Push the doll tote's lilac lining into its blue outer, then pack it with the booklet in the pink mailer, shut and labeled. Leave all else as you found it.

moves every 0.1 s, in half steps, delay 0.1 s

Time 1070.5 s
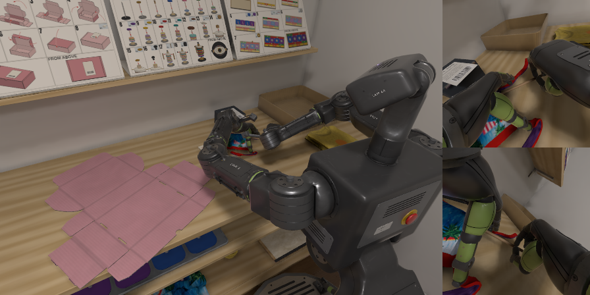C535 R559673514517587547525450583000t517537607i519552608m506545563r490543556l478542551e614611477 L541678512541591489464504407096t517510624i522384620m509391627r484366608l464380589e498633422

R497498503502500499500 Lm498508500
Lm492503499
Lm490499497
Lm490498496
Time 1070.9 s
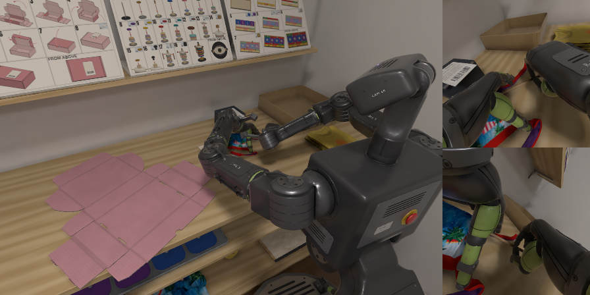C535 R559673515518586548525449583000t517537607i519552608m506545563r490543556l478542551e613611477 L542677512540591488463504407096t516510624i522384620m508392626r484366608l464380589e498633422

R500498500 Lm490498496
Lm490500499
Lm494501503
Lm499507505
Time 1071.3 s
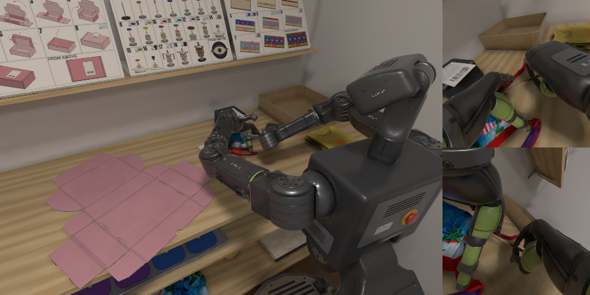C535 R559673515518586548525449583000t517537607i519552608m506545563r490543556l478542551e613611477 L542677512540591487463504407096t515510624i522384620m499389621r484366608l464380589e499633423

Lm504507505
Lm507507505
Lm509508505
Lm508509504
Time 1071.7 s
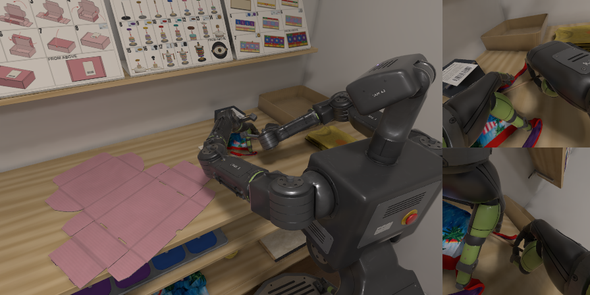C535 R559673515518586548525449583000t517537607i519552608m506545563r490543556l478542551e613611477 L541677512541591489464505407096t517510624i522384620m505390626r484366608l464380589e498633422

Lm503508501
Lm496503499
Lm490497497
Lm489495495
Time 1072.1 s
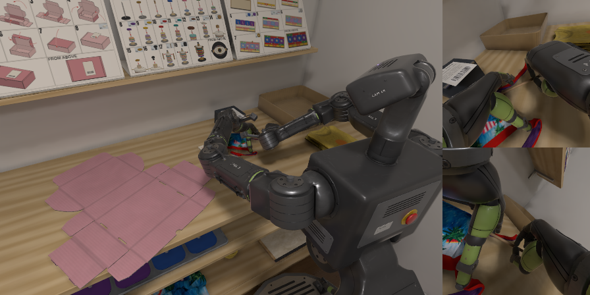C535 R559673515518586548525449583000t517537607i519552608m506545563r490543556l478542551e613611477 L542678512540591488463504407096t516510624i523384620m509392626r484366608l464380589e498633422

Lm489495495
Lm489499497
R506498498 Lm494503501
R510496494 Lm499508505
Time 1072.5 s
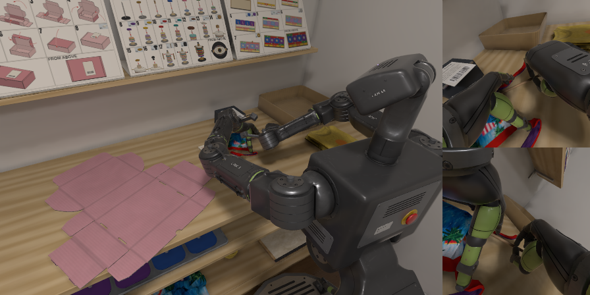C535 R559673515518586548525449583000t517537607i519552608m506545563r490543556l478542551e613611477 L542678512540591487463503407096t516510624i522384620m499386621r484366608l464380589e499633423

R521496490498500501500 Lm504507506
R532494486 Lm509507505
R541494484496500501500 Lm510508505
R544494484494498502500 Lm510512504
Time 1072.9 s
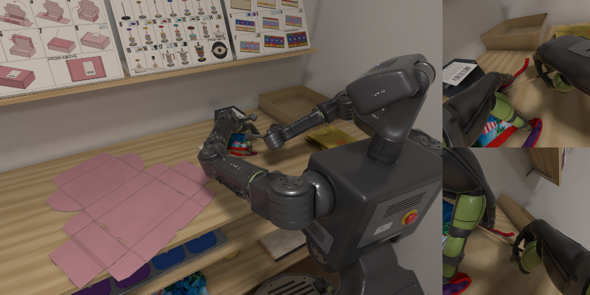C535 R565672512517587546525451583000t517537607i519552608m506545563r490543556l478542551e619609479 L541678512540591488464504407096t517510624i522384620m508389626r484366608l464380589e498633422

R547496487493496504500e552482512 Lm503512503
R546496490488494505500 Lm496510501
R547496494485490504500 Lm490505499
R550496500485486504500 Lm490500498
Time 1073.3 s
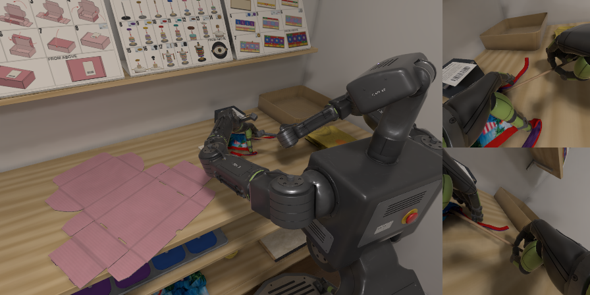C535 R574671510513590541523457588000t517537607i519552608m506545563r490543556l478542551e628606481 L542678512540591488463504407096t516510624i523385620m510392627r484366608l464380589e498633422

R548496507485482504500 Lm490499497
R544496515487478503500 Lm490498497
R541496521488476502500e583478490 Lm490498498
R536496524493474501500 Lm492499501
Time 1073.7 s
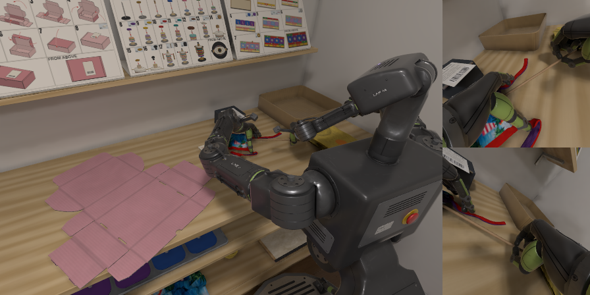C535 R584671512505594532510467594000t517537607i519552608m506545563r490543556l478542551e647603482 L542678512540591487463504407096t516510624i522384620m502389622r484366608l464380589e499633422

R528496521497476500500 Lm496504504
R520496515498482501500 Lm500507505
R511498509498490501500 Lm504507505
Lm506508505
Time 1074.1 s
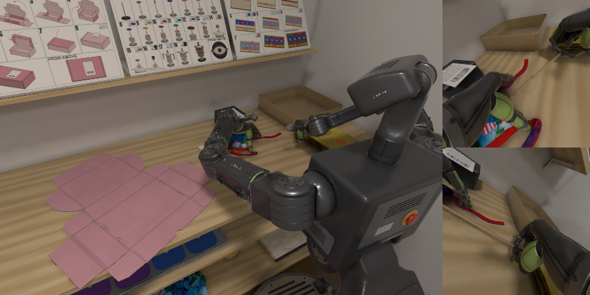C535 R590671516500595530496470595000t517537607i519552608m506545563r490543556l478542551e661601479 L542677512540591489463505407096t516510624i522384620m501390625r484366608l464380589e498633422

R500498500 Lm507507504
Lm505507502
Lm500505499
Lm495498497
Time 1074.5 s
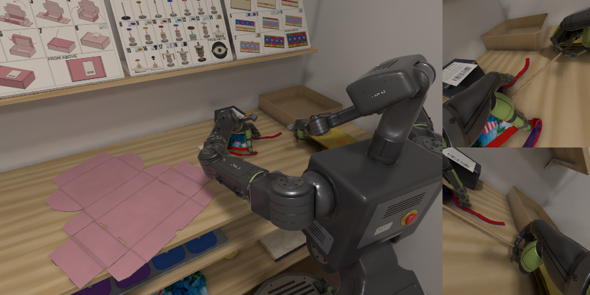C535 R590671516499595530495470595000t518537607i519552608m506545563r490543556l478542551e662601479 L541677513540591488464504407096t516510624i523384620m509392627r484366608l464380589e498633422

Lm490495495
R497498497 Lm489496495
R495498494502504499500 Lm489498497
R491498489502510499500 Lm492503501
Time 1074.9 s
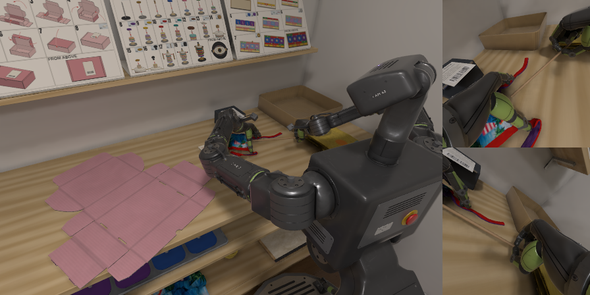C535 R590671516500595530496470595000t518537607i519552608m506545563r490543556l478542551e661601479 L542678512540591487463503407096t516510624i522384620m500386621r484366608l464380589e499633423

R484496484502516499500 Lm497507505
R481496484502520499500 Lm502507506
R477496485503520497500 Lm506507505
R477498488503516497500 Lm509508505
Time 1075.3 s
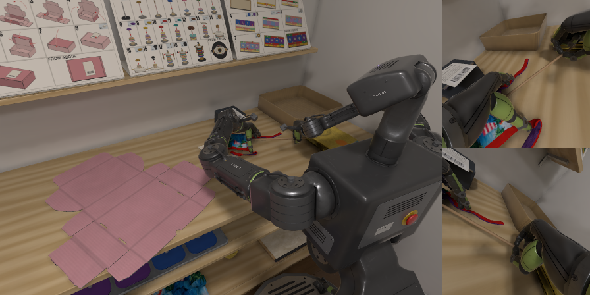C535 R586670512505595531509468594000t517537607i519552608m506545563r490543556l478542551e652602481 L541677512540591489464505407096t517510624i522384620m502387625r484366608l464380589e498633422

R475500492504510499500t501511496e454498505 Lm509511504
R476502497504506499500e461500504 Lm505513503
R477500501504504499500 Lm498511501
R478502505504500499500 Lm492505499
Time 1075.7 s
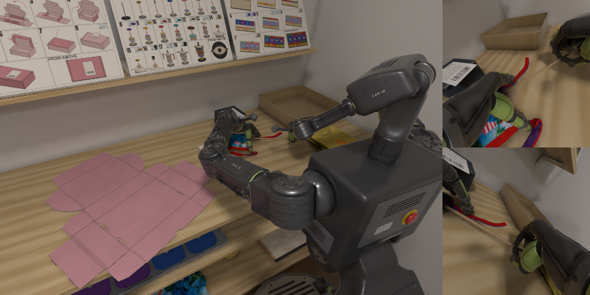C535 R581671512508594534514466593000t518537607i519552608m506545563r490543556l478542551e644602482 L541678512540591488464504407096t517510624i523385620m511392627r484366608l464380589e498633422

R479502510504498499500 Lm490501498
R481502511504496499500 Lm490499497
R479500512504494499500 Lm490498497
R479500512504494499500 Lm490498499
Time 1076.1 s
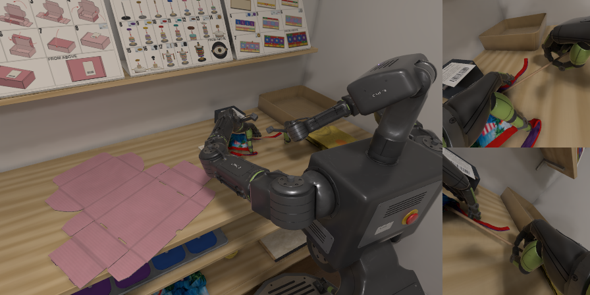C535 R577671514508593537512463592000t518537607i519552608m506545563r490543556l478542551e640604482 L542678512540591488463504407096t516510624i522384620m504391623r484366608l464380589e499633422

R480500514504492499500 Lm492499501
R482500515504490499500 Lm496504504
R482500515503488500500 Lm500507505
R482500515503488500500e497498500 Lm503507505
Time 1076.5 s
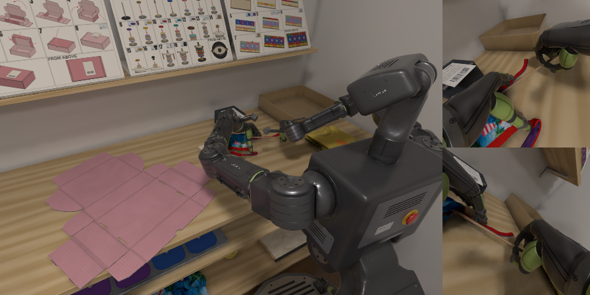C535 R572671518506592540505460591000t518537607i519552608m506545563r490543556l478542551e637604482 L542677512541591488463505407096t516510624i522384620m501390624r484366608l464380589e498633422

R484500516504488502500e496492498 Lm505507505
R483498514504486502500e499494498 Lm505507503
R483498511503486500500e503500500 Lm504506501
R485500510503486500500 Lm500503498
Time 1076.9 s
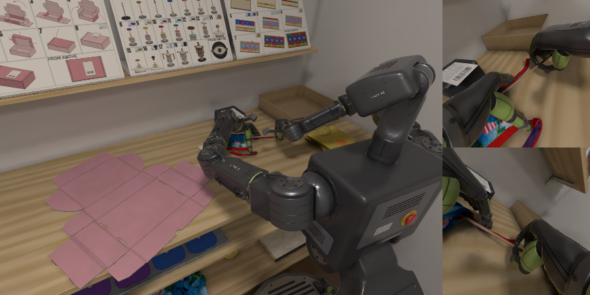C535 R568672521502591542496458591000t518537607i519552608m506545563r490543556l478542551e637603482 L541677512541591489464505407096t516509624i522384620m507391627r484366608l464380589e498634422

R482502507504484502500 Lm496498497
R483502504504484502500 Lm491496496
R485500504504484502500 Lm490497496
R487500506503486503500 Lm489498498
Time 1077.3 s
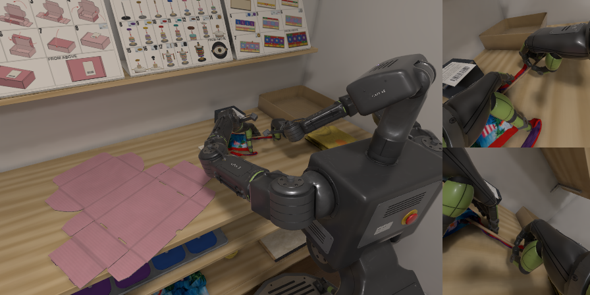C535 R564672523496589545486455588000t518537607i519552608m506545563r490543556l478542551e637604482 L542678512540591487463503407096t516510624i522384620m504389623r484366608l464380589e498633422

R490500503501490502500 Lm492502501
R493498501501494502500 Lm496507505
Lm501507505
Lm505507505
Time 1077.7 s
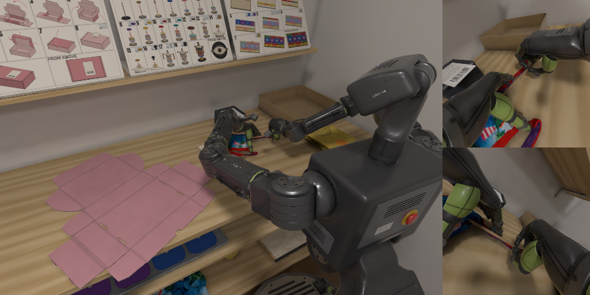C535 R562673524492589545481454587000t518537607i519552608m506545563r490543556l478542551e639605482 L542677512540591488463504407096t516510624i522384620m500388623r484366608l464380589e498633422

Lm508508505
Lm508509505
Lm505510503
Lm499509500
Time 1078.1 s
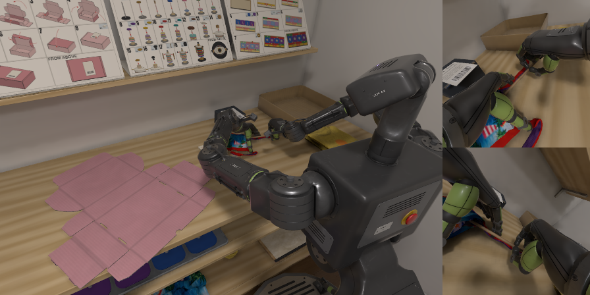C535 R562673524492589545481454587000t518537607i519552608m506545563r490543556l478542551e639605482 L541677512541591489464504407096t517510624i523384620m510391627r484366608l464380589e498633422

Lm493502498
Lm490498497
Lm490497496
Lm490498497
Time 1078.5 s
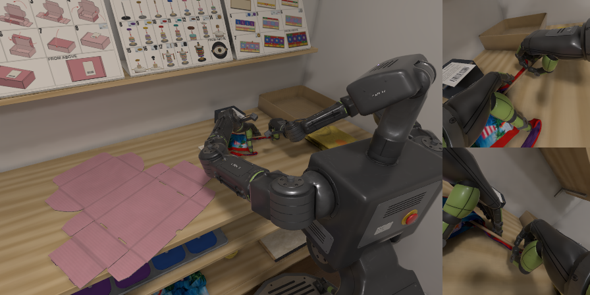C535 R562673524492589545481454587000t518537607i519552608m506545563r490543556l478542551e639605482 L542678512540591488463504407096t516510624i522384620m505390624r484366608l464380589e498633422

Lm490501499
Lm494503502
Lm498508505
R503498500 Lm502507505
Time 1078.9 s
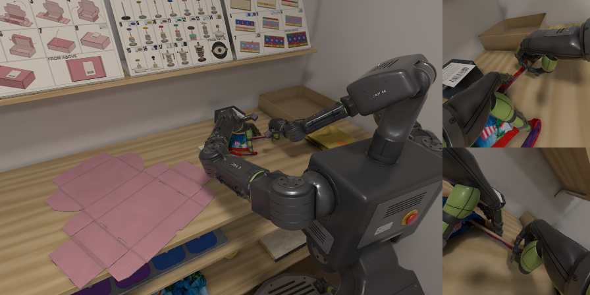C535 R562672524492589545481454587000t518537607i519552608m506545563r490543556l478542551e639605482 L542677512540591488463504407096t516510624i522384620m500388622r484366608l464380589e499633423

R508498501 Lm505507505
R518498500497498500500 Lm507508505
R528496500496498501500 Lm507510504
R534496500e533490499 Lm504510502
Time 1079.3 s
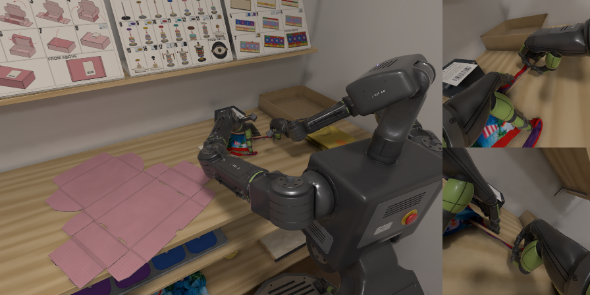C535 R566672524491590544480456587000t518537607i519552608m506545563r490543556l478542551e643604482 L541677512541591489464505407096t517510624i522384620m509390627r484366608l464380589e498633422

R533496499496498501500e531490497 Lm498507500
R524496498496492501500e536490496 Lm492501498
R515498496494486500500 Lm490498497
R500498497497482500500 Lm490498496
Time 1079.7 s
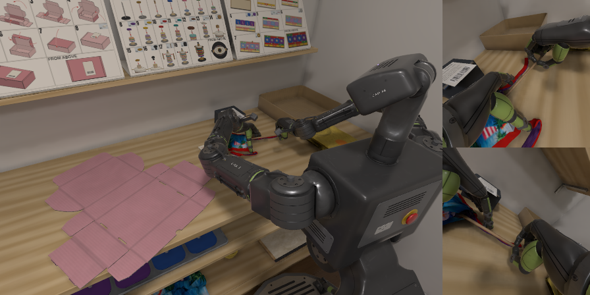C535 R571672524489591540475458587000t518537607i519552608m506545563r490543556l478542551e650602481 L542677512540591488463504407096t516510624i522384620m506390625r484366608l464380589e498633422

R489502499497482500500 Lm490499497
R483502499500484500500 Lm491501499
R482498500501490502500 Lm495503503
R480500498503494500500 Lm499507505
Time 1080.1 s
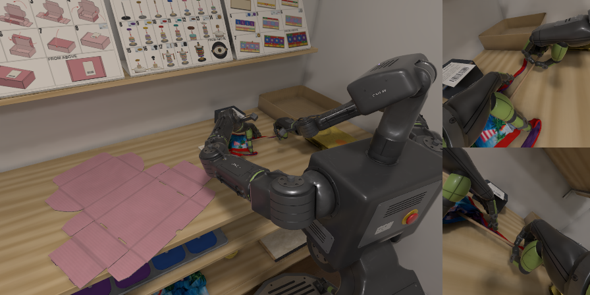C535 R568672524484591538466459585000t518537607i519552608m506545563r490543556l478542551e652602481 L542677512540591487463504407096t516510624i522384620m500388621r484366608l464380589e499633423

R480500498503496500500 Lm503507505
R482498497 Lm506507505
R482498497501498502500 Lm507508505
R482498497503496500500 Lm506509504
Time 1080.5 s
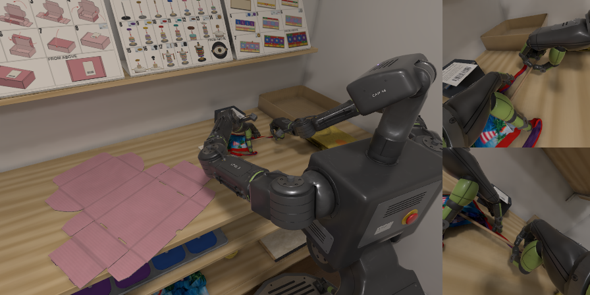C535 R564673523483590539464457583000t518537607i519552608m506545563r490543556l478542551e649603481 L541677512541591489464505407096t517510624i522384620m507390626r484366608l464380589e498633422

R485498497503496500500e480498501 Lm502509502
R485498497 Lm497506500
R483498496503498500500 Lm492501498
R483498496503498500500 Lm489498496
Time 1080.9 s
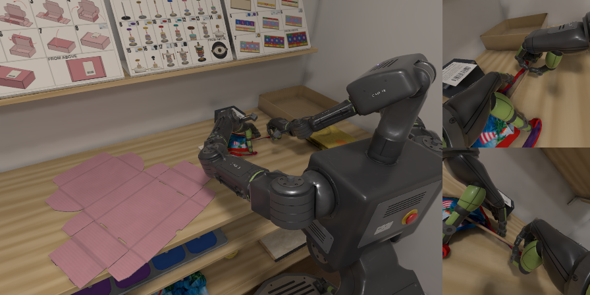C535 R560673523482590540463456582000t518537607i519552608m506545563r490543556l478542551e646603482 L542677512540591488464504407096t516510624i522384620m508391626r484366608l464380589e498633422

R485498497501498502500 Lm489497496
R486498499501498502500 Lm490499497
R490500498 Lm493502500
Lm498505504
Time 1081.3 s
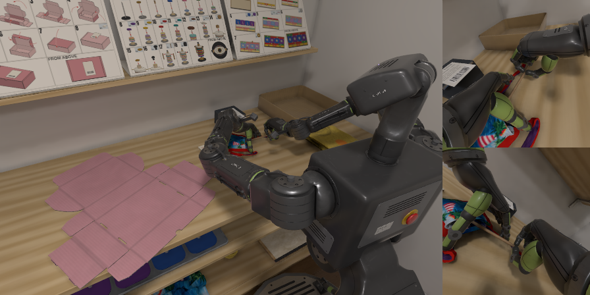C535 R557673523481589541462455581000t518537607i519552608m506545563r490543556l478542551e644604482 L542678512540591487463504407096t516510624i522384620m499387621r484366608l464380589e498633423

R499498498 Lm502507506
Lm506507506
Lm509508505
Lm509510504
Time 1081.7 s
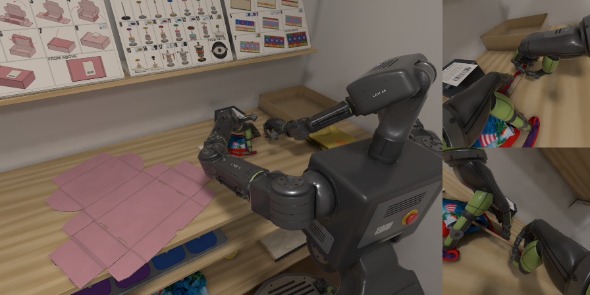C535 R557673523481589541462455581000t518537607i519552608m506545563r490543556l478542551e644604482 L541677512541591489464505407096t516510624i522384620m506389626r484366608l464380589e498633422

Lm505511502
Lm499507500
R499498498 Lm492501498
Lm490497497
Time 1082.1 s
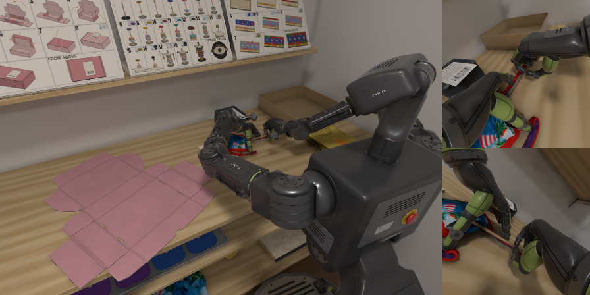C535 R557673523481589541462455581000t518537607i519552608m506545563r490543556l478542551e644604482 L541678512540591488464504407096t516510624i523384620m510393626r484366608l464380589e498633422

L500512494t500490501i501517506m497509500r501535513l505527516
L499508496t500486501i501522506m500514501r504580498l512567508
L499502496t499486501i501522504r505586459l514576474
L499498493t499490500i500513500m500512500r502559447l509548455
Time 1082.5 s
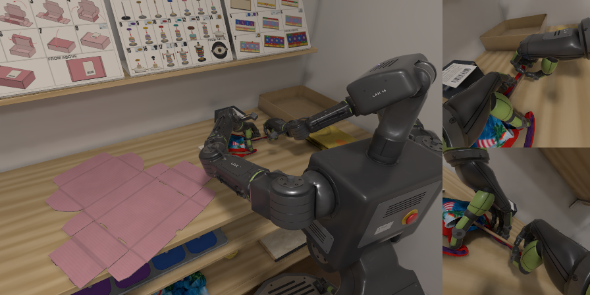C535 R557673523481589541462455581000t518537607i519552608m506545563r490543556l478542551e644604482 L542677512540591488463504407083t515500624i523403626m506402625r488426616l473432603e498633423

L500484494t499492500i500510500m499512500r502514462
L502474496i500504500m499511500
L500472497t500501500i500503500m500505500
L495476497500496503500t500501500i500501500m500501500l500500499
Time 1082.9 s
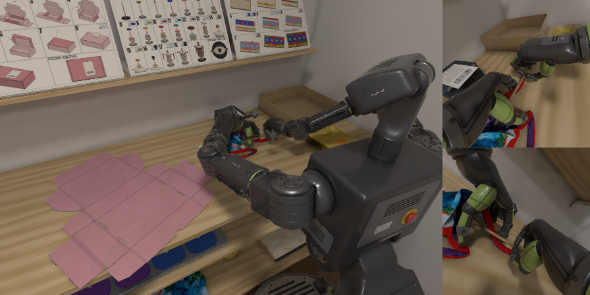C535 R557673523481589541462455581000t518537607i519552608m506545563r490543556l478542551e644604482 L542674512540591487463503407062t515491625i523414626m506414625r490460566l479461560e497631422

L489480496501492504500t501483499i500509500m500508499r500500498l500500498
L483484496501490504500t502468495i499516499m500515497r500500497l500500497
L482488497500488506500t500502500i500499500m500499500r500500499l500500499
L482492497501486507500i501492500r500500502l500500501
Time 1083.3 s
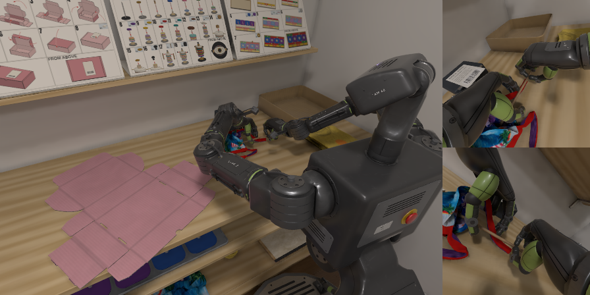C535 R557673523481589541462455581000t518537607i519552608m506545563r490543556l478542551e644604482 L538670512537592490470501405033t516472623i523425625m506424624r490460564l479461558e494628420

L482490497501486507500
L479490497501486507500i500497500
L481490495501486507500
L481492495501486507500e485480492
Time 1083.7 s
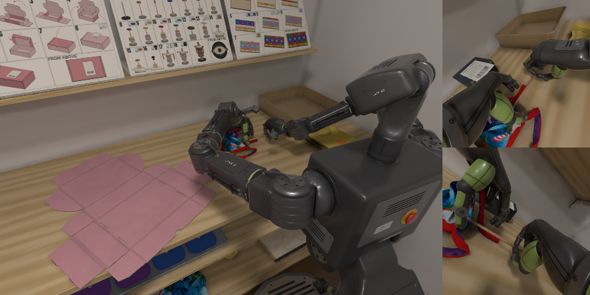C535 R557673523481589541462455581000t518537607i519552608m506545563r490543556l478542551e644604482 L534669512534594493479501402060t515490625i524415626m506416625r490460566l479461559e491627419

L482490497501486507500
L482490497501486507500
L481492495499486508500
L482492497499486508500
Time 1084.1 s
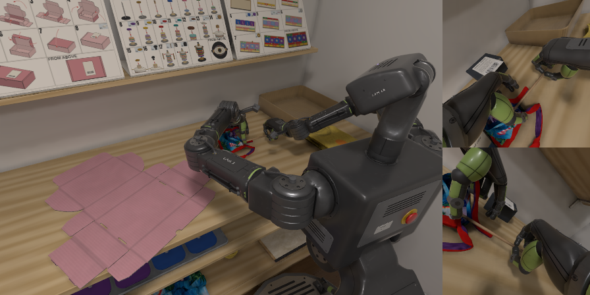C535 R557673523481589541462455581000t518537607i519552608m506545563r490543556l478542551e644604482 L530668511529596497490500400060t515491625i523415626m506416625r490460566l479461559e488623417

L485490497501488507500
L489494496501492504500
L493496498500494503500
hold
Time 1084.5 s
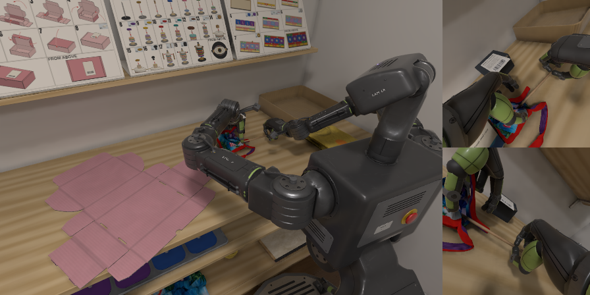C535 R557673523481589541462455581000t518537607i519552608m506545563r490543556l478542551e644604482 L526667511525597499498500400060t515491625i523415626m506416625r490460566l479461559e486620416

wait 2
L500498497
hold
R504498499
R507498499
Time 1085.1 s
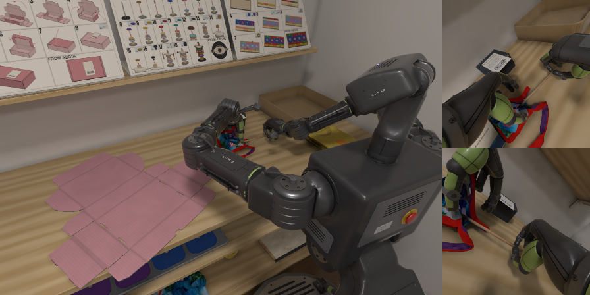C535 R557673523481589541462455581000t518537607i519552608m506545563r490543556l478542551e644604482 L526667511524597499499500400060t515491625i523415626m506416625r490460566l479461559e486620416

R513496503
R517496504
R522496505498500501500
R524496503
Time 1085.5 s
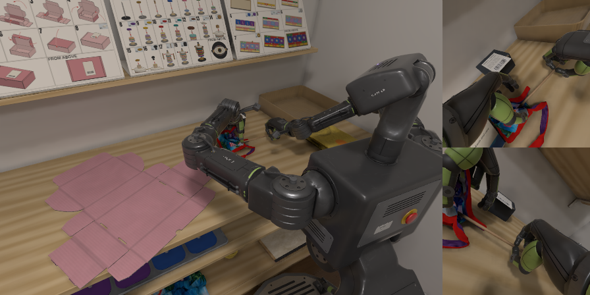C535 R561673524481589540462455581000t518537607i519552608m506545563r490543556l478542551e647604482 L526667511524597499499500400060t515491625i523415626m506416625r490460566l479461559e486620416

R525496505497500500500e519494497
R522498505497500500500e516494497
R522496505e516494497
R521496503497500500500
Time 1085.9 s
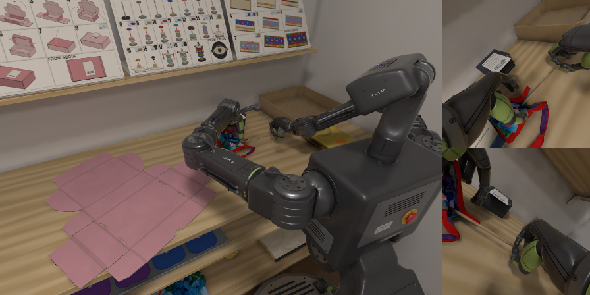C535 R566672525481590539462456582000t518537607i519552608m506545563r490543556l478542551e652603481 L526667511524597499499500400060t515491625i523415626m506416625r490460566l479461559e486620416

R517496504
R513498503
hold
R502496499
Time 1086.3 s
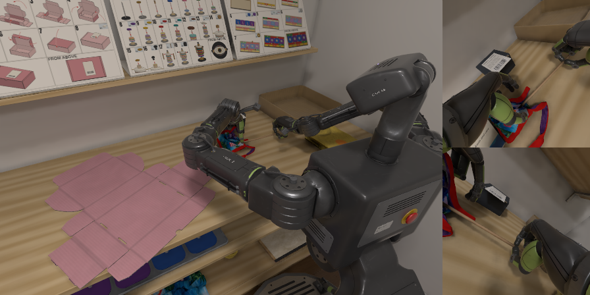C535 R568672526481590538462457582000t518537607i519552608m506545563r490543556l478542551e655602480 L526667511524597499499500400060t515491625i523415626m506416625r490460566l479461559e486620416

hold
hold
R509498498498500501500
R517496499497502500500
R530492501496504498500e529502494
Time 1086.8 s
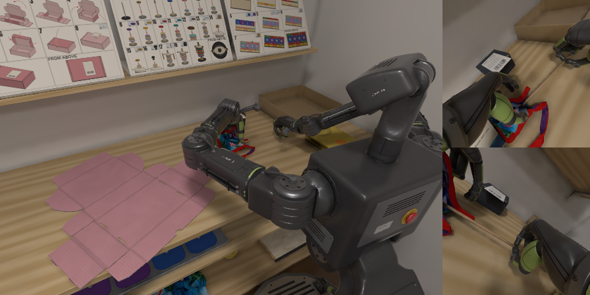C535 R570672526481591537462458583000t518537607i519552608m506545563r490543556l478542551e657602480 L526667511524597499499500400060t515491625i523415626m506416625r490460566l479461559e486620416

R541490502494506500500e542508491
R550492497492508499500e545506488
R549490490493510498500e539498488
R544490478494512500500e529490488
